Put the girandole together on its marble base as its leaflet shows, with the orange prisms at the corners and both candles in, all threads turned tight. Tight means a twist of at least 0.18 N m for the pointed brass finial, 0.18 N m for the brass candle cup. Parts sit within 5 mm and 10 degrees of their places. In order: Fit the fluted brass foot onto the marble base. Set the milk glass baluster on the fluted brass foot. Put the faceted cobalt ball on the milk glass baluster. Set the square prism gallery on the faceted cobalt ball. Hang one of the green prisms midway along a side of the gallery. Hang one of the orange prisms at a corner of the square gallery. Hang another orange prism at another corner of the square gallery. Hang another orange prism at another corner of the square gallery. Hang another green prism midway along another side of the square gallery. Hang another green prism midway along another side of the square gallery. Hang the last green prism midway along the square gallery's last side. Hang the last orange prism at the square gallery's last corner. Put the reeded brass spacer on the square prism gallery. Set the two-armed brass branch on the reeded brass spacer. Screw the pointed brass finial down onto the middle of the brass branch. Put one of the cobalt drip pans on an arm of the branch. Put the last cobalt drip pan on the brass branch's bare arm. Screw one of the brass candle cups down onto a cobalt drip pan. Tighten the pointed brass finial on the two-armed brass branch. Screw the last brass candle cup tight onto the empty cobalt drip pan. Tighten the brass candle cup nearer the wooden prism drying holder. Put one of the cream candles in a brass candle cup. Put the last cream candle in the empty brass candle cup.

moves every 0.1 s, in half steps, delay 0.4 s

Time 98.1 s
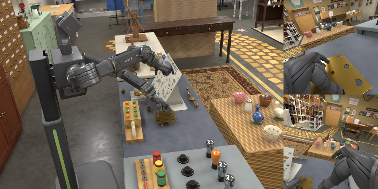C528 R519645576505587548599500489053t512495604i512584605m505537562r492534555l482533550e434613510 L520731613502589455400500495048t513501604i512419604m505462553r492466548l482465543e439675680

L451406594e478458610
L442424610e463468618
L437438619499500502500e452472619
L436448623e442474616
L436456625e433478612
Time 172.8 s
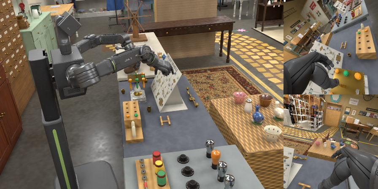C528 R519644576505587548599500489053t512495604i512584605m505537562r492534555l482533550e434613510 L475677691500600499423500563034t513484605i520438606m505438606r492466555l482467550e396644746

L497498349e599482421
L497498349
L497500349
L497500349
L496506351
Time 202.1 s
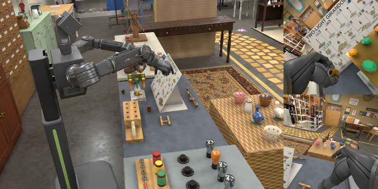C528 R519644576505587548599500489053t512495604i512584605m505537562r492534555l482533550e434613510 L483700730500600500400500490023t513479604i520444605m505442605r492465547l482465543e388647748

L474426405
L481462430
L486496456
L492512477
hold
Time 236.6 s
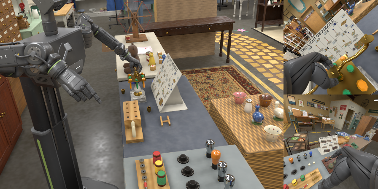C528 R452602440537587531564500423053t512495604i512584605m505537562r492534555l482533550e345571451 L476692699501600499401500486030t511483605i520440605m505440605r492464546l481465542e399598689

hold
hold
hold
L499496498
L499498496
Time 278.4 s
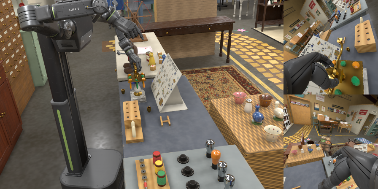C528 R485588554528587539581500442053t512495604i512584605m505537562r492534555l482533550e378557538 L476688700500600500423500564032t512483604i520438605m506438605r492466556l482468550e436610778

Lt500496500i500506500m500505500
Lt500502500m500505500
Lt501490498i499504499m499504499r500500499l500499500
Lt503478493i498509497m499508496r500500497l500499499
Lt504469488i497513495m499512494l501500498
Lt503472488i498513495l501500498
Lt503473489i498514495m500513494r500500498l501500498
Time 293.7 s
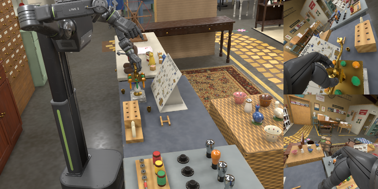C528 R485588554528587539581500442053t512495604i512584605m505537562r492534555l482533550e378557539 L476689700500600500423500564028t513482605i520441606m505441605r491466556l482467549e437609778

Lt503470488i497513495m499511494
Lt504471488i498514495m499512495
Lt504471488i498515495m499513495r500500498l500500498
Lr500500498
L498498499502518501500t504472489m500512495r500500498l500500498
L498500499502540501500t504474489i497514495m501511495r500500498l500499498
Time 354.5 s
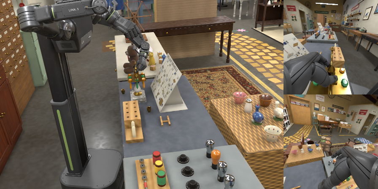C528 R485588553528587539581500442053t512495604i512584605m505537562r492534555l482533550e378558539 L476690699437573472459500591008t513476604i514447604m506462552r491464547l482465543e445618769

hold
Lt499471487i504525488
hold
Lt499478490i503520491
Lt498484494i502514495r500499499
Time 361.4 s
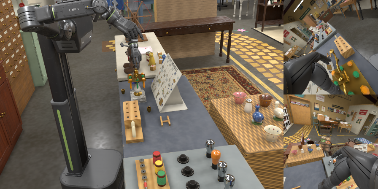C528 R485588554528587539581500442053t512495604i512584605m505537562r492534555l482533550e378558539 L476678700500600500473500596081t512510603i519413605m505412606r492466555l482467550e437603780

L498512499t500488500i500509499m500512500
L498514499i500512500m500512500
L498514501t500492500i500512500m500512500
L499516502t501490499i500502500m500502500
L499518502t500499500i500501500m500501500
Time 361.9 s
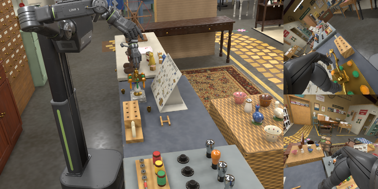C528 R485588554528587539581500442053t512495604i512584605m505537562r492534555l482533550e378558539 L476679700500600500473500596063t512497605i520423606m505420605r492466555l482467550e437604780

L498518501t500499500i500502500m500502500
L498516499t500490498i500509499m500509498r500500499l500500499
L498516499t500500501i500502500m500502500r500500501l501500500
L498516501t500496500i500502500m500502500r500500501
L498514501t500506501i500497501m500498501l500500501
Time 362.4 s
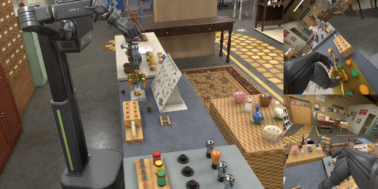C528 R485588554528587539581500442053t512495604i512584605m505537562r492534555l482533550e378558539 L476683700500600500473500596036t513482604i520434605m505433605r492466555l482467550e438605779

L498512501
L498512501i500499500
L498512499
L498510499
L498508499
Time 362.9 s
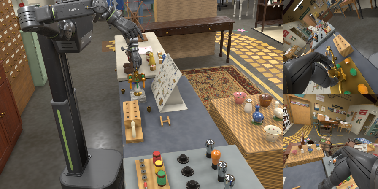C528 R485588554528587539581500442053t512495604i512584605m505537562r492534555l482533550e378558539 L476686700500600500473500596029t513480604i520439605m505438605r492466556l483467550e438606778

L498506501
L498504501
hold
hold
hold
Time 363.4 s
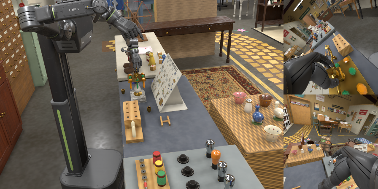C528 R485588554528587539581500442053t512495604i512584605m505537562r492534555l482533550e378558539 L476688700500600500473500596034t513484605i520438605m505437605r492466556l482467550e439608778

L500502500t500494500i500505500m500505500
Le507496496
L500502500t500494500i500505500m500505500
Lt500495500i500505500m500505500
Lt499500500i500505500m500505500
Lt500501500i500505500m500505500
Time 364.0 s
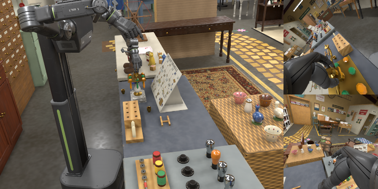C528 R485588554528587539581500442053t512495604i512584605m505537562r492534555l482533550e378558539 L476689700500600500473500596029t513482605i520440605m505440605r492466556l482467550e439608778

Lt501488497i499505498m500504498r500500499l500500499
Lt502476492i499509497m499509496r500500497l501500498
Lt503467486i498513495m499513494
Lt503469487i498514495m499513494l501499498
Li497515495m500514494r500500498l501500498
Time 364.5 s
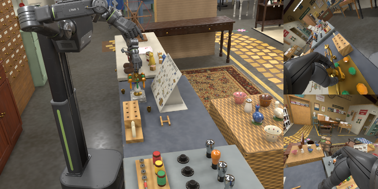C528 R485588554528587539581500442053t512495604i512584605m505537562r492534555l482533550e378558539 L476689699500600500473500596022t513480605i520446606m506445606r492466556l482467550e440607777

Lm500515493r500500498
Lr500500498l500500498
hold
L500500500m499514494r500500498l500500498
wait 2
Lr500499498l500499499
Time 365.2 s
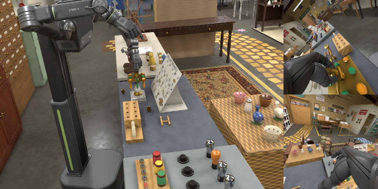C528 R485588554528587539581500442053t512495604i512584605m505537562r492534555l482533550e378558539 L476689700500600500473500596018t513476604i519446605m505445605r492466552l483467547e440607777

L502500501
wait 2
Lr499499499l500499499
L502500501501502498500
L501500502501504498500
L500500506501506498500
L500500508500508500500
L500500508500508500500
hold
Lt501471487i498517493r500499499
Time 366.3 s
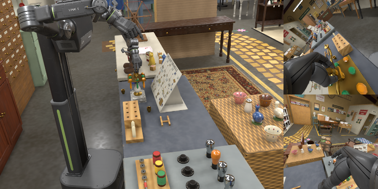C528 R485588554528587539581500442053t512495604i512584605m505537562r492534555l482533550e378558539 L476690700500600500474500597018t513476604i519446605m505446605r491464547l482465543e440607777

hold
hold
hold
L500500508502514501500
L500500508502526501500t500472488m500515493
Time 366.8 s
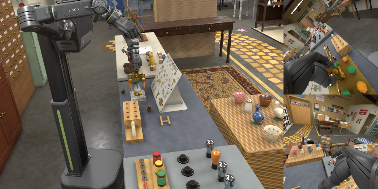C528 R485588553528587539581500442053t512495604i512584605m505537562r492534555l482533550e378558539 L476689700500600500478500598018t514476604i519445606m505445605r491464547l482465543e440607777

L500500508500534500500
L500500506500534500500
L500500506500526500500t498473488
hold
Lt495473488i498519493
hold
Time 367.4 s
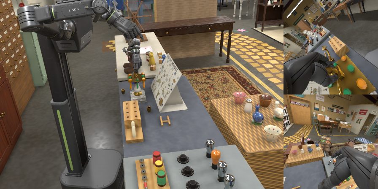C528 R485588553528587539581500442053t512495604i512584605m505537562r492534555l482533550e378558539 L476689700500600500486500599018t515475604i519444605m505445605r491464547l482465543e441607776

hold
Lt494474488
L498500506500502500500
L498500506500512500500t493474488
L500500506500524500500
L500500506500532500500
L498500506500532500500
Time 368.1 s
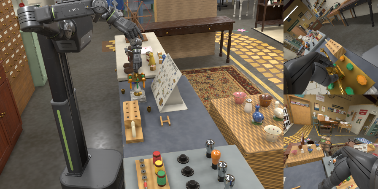C528 R485588553528587539581500442053t512495604i512584605m505537562r492534555l482533550e378558539 L477690700500600500499500600018t517474604i519443605m505445605r491464547l482465543e442608776

L498500506500524500500
Lt494474489
hold
hold
Lt500476490i499521493
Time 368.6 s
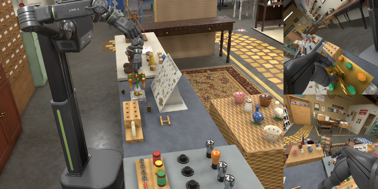C528 R485588553528587539581500442053t512495604i512584605m505537562r492534555l482533550e378558539 L477690700500600499512501599018t514474604i519442606m505445605r491464547l482465543e444609774

Lt509485494i498521492m499514493
Lt514487494i498517494m499511495
L495500511t510490496i497515495
L494500507t508499501i499509498m500503499r500500501l500500501
L493500502t504516506i499497500m500492501r500502505l501501505
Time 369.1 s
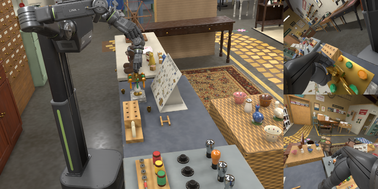C528 R485589553528587540581500442053t512495604i512584605m505537562r492534555l482533550e378558538 L477689700500600499518501598000t501459598i520446605m505450604r491464547l482465543e444609774

L494500500t507528507i500490500m500486501r501503506l500501504
L492498500t508531507i500488500m500486501r500502506
Lt511531506l500500501
L493502504t514526503i500497500r500500503l500500501
Lt509510501l500500501
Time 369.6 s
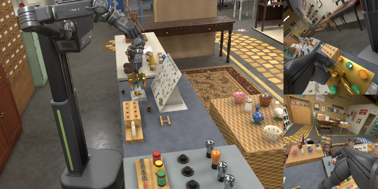C528 R485588553528587539581500442053t512495604i512584605m505537562r492534555l482533550e378558538 L478689699500600499518501598000t503458597i520446605m505450604r491464548l482465544e445609773

L498496499t502497500l500500501
Lt498492500l501501502
L494496500
hold
L493498502
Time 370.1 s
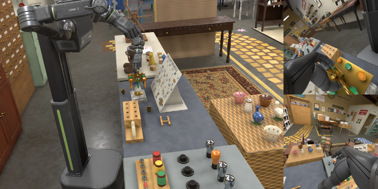C528 R485588554528587539581500442053t512495604i512584605m505537562r492534555l482533550e378558539 L477689700500600499518501598046t515494604i520435605m505436605r492467555l482466548e445609773

hold
hold
hold
Lt500503500i500496500m500495500
Lt500509500i500491500m500490500
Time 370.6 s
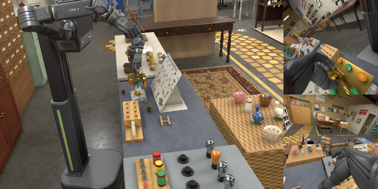C528 R485588554528587539581500442053t512495604i512584605m505537562r492534555l482533550e378558539 L476689699500600500518500598039t513487604i520435605m505436605r492467556l482467550e444609774

Lt500514500i500486500m500485500
Li500489500
Lm500490500
Lm500494500
Lm500496500
Lm500500501
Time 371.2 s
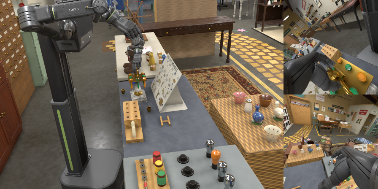C528 R485588554528587539581500442053t512495604i512584605m505537562r492534555l482533550e378558539 L476689699500600500518500598055t513494605i520426606m505428605r492467556l482467550e444609774

L498494501m500502500
L498474501
L498450501
L500424506500496500500
L506416514500488500500
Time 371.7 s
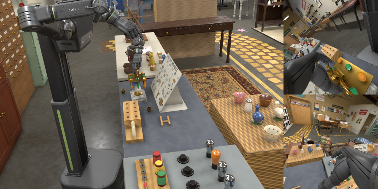C528 R485588554528587539581500442053t512495604i512584605m505537562r492534555l482533550e378558539 L476689699500600500518500598070t513501604i520420606m505417605r492467556l482467550e444609774

L519442535500466500500
L531480557500444500500
L540510575500430500500
L543524581500422500500
L546528585500420500500
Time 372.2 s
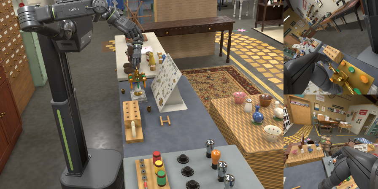C528 R485588554528587539581500442053t512495604i512584605m505537562r492534555l482533550e378558539 L477681700500600500517500598068t513501604i520420606m505420605r492467556l482467550e442605776

L546530585500418500500
L546530585501418498500
L546530585501418498500
L546530585501418498500
L546530585501418498500
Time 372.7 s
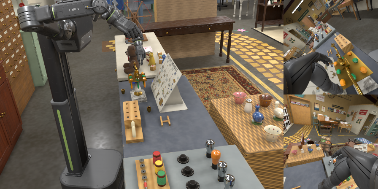C528 R485588554528587539581500442053t512495604i512584605m505537562r492534555l482533550e378558538 L484679713500600500472500596068t513501604i520420606m505420605r492467556l482467550e433600782

L546530585501418498500
L548530585501420498500
L548530585501418498500
L548532585501418498500e515516492
L548534585501418498500e518524489
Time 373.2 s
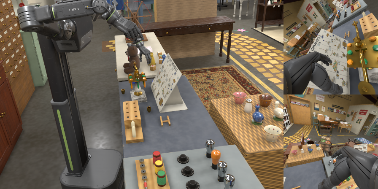C528 R485588554528587539581500442053t512495604i512584605m505537562r492534555l482533550e378558539 L493684728499600500428499570068t513501604i520420606m505420605r492467556l482467550e429599784

L548542583501418496500e526532483
L546566578503422497500
L540592570502430499500
L530618555502446499500
L522632540502460499500
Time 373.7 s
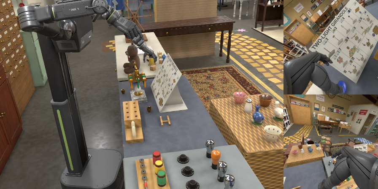C528 R485588554528587539581500442053t512495604i512584605m505537562r492534555l482533550e378558539 L502691745499600499402499521068t513501604i520420606m505420605r492467556l482467550e430602783

L512636524502474499500
L504628514502484499500
L500606506
L498580501
L496548499
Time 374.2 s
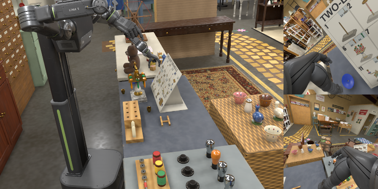C528 R485588554528587539581500442053t512495604i512584605m505537562r492534555l482533550e378558539 L511710760499600499404499473068t513501604i520420606m505420605r492467556l482467550e437615776

hold
hold
hold
hold
L498504499
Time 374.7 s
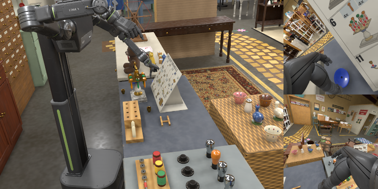C528 R485588554528587539581500442053t512495604i512584605m505537562r492534555l482533550e378558539 L512730762500600500406500466068t513501604i520420606m505420605r492467556l482467550e441630765

L498520499500498500500
L498540499
L498550501
L496550499
L496536499
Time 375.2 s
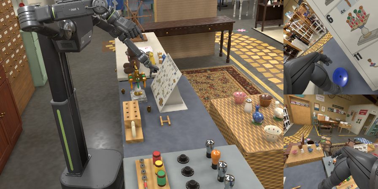C528 R485588554528587539581500442053t512495604i512584605m505537562r492534555l482533550e378558539 L512731762500600500406500466068t513501604i520420606m505420605r492467556l482467550e441631764

hold
hold
hold
hold
hold
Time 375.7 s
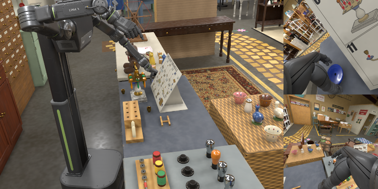C528 R485588554528587539581500442053t512495604i512584605m505537562r492534555l482533550e378558539 L512739762500600500406500465068t513501604i520420606m505420605r492467556l482467550e442638757

Lt500494500i500504500m500505500
hold
Li500504500m500505500
Lt499495500i500504500m500505500
Lt499495500i500504500m500505500
Lt500495500i500504500m500505500
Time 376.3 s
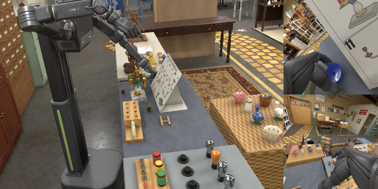C528 R485588554528587539581500442053t512495604i512584605m505537562r492534555l482533550e378558539 L512740762500600500406500465067t513500604i520421606m505421605r492467556l482467550e442639756

Lt500501500i500504500m501500500
Lt500499500i500499500
Lt500492500i500502500m500503500r500500499
Lt501485499i500504500m499506499r500500497l500500498
Lt501483499i499508500m499508499
Lt501485499m500508499
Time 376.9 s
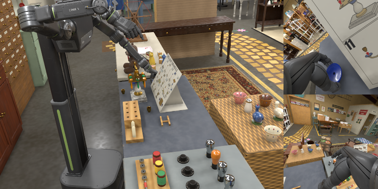C528 R485588554528587539581500442053t512495604i512584605m505537562r492534555l482533550e378558539 L512740762500600500406500465054t513494604i520428606m505428605r492467556l482467550e442639756

L500486500t501485499i499509500m500509499r500500498l501500498
L500466500i499509499r500500498e501470532
L499436502r500500498l501500498e498446556
L497408503t500484498r500500498l500500498e492426575
L496384501e486410581
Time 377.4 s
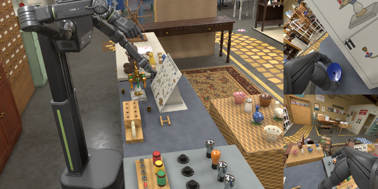C528 R485588554528587539581500442053t512495604i512584605m505537562r492534555l482533550e378558539 L512740762500600500406500465051t513491605i520428606m505428605r492467553l482467548e442639756

L496368501r500500498l500500498
L494358498
L494354492
L488358476498506501500m501508499r500499499l500499499
L481366453498512501500
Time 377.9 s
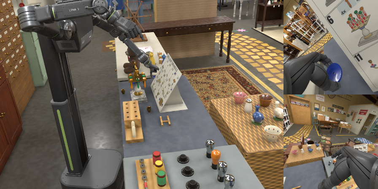C528 R485588554528587539581500442053t512495604i512584605m505537562r492534555l482533550e378558539 L512728762500600501406501465051t512492605i520429605m505429605r492467550l483467545e441629766

L472382427499518502500
L463400406500524500500
L460418388500528500500r499499499l500499500
L455434378500532500500
L455446372498532501500
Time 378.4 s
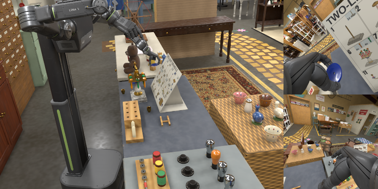C528 R485588554528587539581500442053t512495604i512584605m505537562r492534555l482533550e378558539 L511700759500600500406500467051t512492605i520429605m505429605r492466548l482466543e435611779

L452458367498534501500e520504489
L451466362498534501500
L451472362500534500500
L451476362500534500500
L451476362500536500500
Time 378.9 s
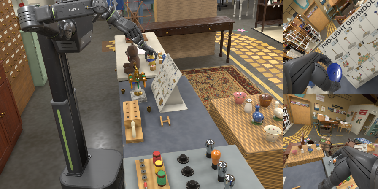C528 R485588554528587539581500442053t512495604i512584605m505537562r492534555l482533550e378558539 L504684738501600501401501484051t512492605i520429605m506429605r491465548l482465543e432605781

L451476362498536501500
L451476362498536501500e555540448
L451478364498534499500e560542439
L449478364500534500500e563544429
L451480369500532500500e563542423
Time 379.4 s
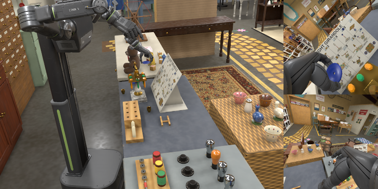C528 R485588554528587539581500442053t512495604i512584605m505537562r492534555l482533550e378558539 L495679713500600501400500505051t512492605i520429605m506429605r491465548l482465543e439610777

L453484376500532500500
L463498401500526500500
L473516436
L485526466
L491520487498504501500
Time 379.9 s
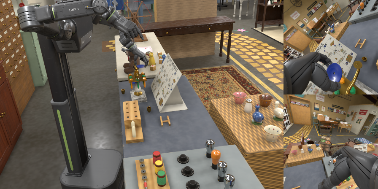C528 R485588554528587539581500442053t512495604i512584605m505537562r492534555l482533550e378558539 L485674683500600500405500531051t512492605i520429605m506429605r491465548l482465543e451619765

hold
hold
hold
hold
L498510501503500497500
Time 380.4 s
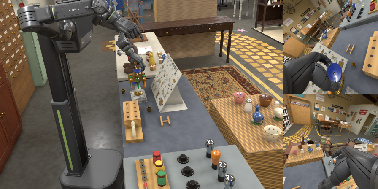C528 R485588553528587539581500442053t512495604i512584605m505537562r492534555l482533550e378558539 L481676669500600501409500541051t512492605i520429605m506429605r491465548l482465543e456625755

L495518503506500495500
L493522502
L495520503
L498516501
L499514502
